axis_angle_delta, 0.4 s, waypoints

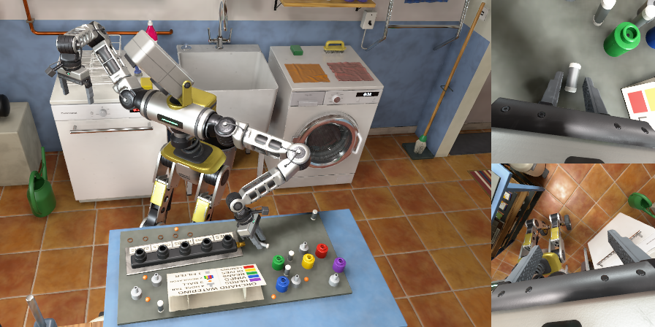R 251 -316 418, 0 0 -100, 0 -100 0, 110. L 242 488 36, -8 54 -84, 99 15 0, 35. Base. Camera 1243 800 1316, -70 -29 -65, -44 90 8

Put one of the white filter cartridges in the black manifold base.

right position: 0.0 0.0 0.0
left position: 0.0 0.0 -0.7; rotation: -0.73 -0.65 -0.19 0.2
base: 0.0 0.0 0.0
